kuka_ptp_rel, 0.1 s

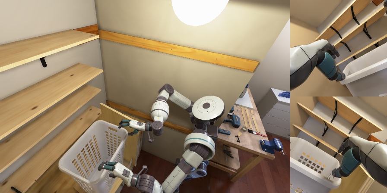R joints 136 -9 -88 94 41 -93 96, 610 389 1461, 66 10 -74, 74 10 67, 75, tips 21 10 153, 30 106 155, 6 106 155. L joints 43 43 46 116 52 -74 -10, 570 685 1435, 81 15 -57, -56 -7 -82, 76, tips 21 -10 153, 30 -106 155, 6 -106 154. Torso joints 525. Camera 279 963 2312, 26 -74 -62, -92 -38 8

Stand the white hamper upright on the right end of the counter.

R: PTP_REL {A1 -0.41, A2 -0.23, A3 -0.74, A4 0.59, A5 -0.87, A6 -0.12, A7 0.95}
R: GRIP(75.7)
L: PTP_REL {A1 0.10, A2 -0.17, A3 -0.36, A4 -0.53, A5 -0.24, A6 0.19, A7 0.22}
L: GRIP(76.4)
